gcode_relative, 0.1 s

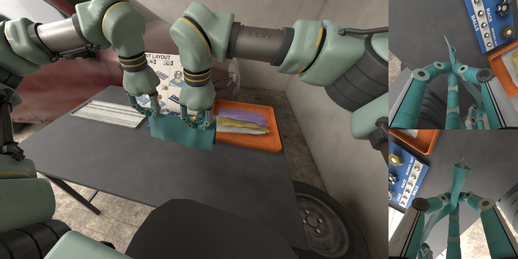R 434 122 200, 15 1 -99, -99 -5 -15, 5, tips 0 -9 147, 9 7 147, -9 7 147. L 426 275 217, 16 1 -99, 99 5 16, 4, tips 0 8 147, 9 -6 148, -9 -6 147. Base. Head 18 42. Camera 105 28 484, 71 23 -67, 31 -95 0

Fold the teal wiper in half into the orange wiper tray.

T1 G91 G1 X8.7 Y-12.8 Z2.5 A0.1 B-1.0 C0.0 S0.0
T2 G91 G1 X8.2 Y-12.8 Z2.1 A0.0 B-0.9 C0.0 S0.0
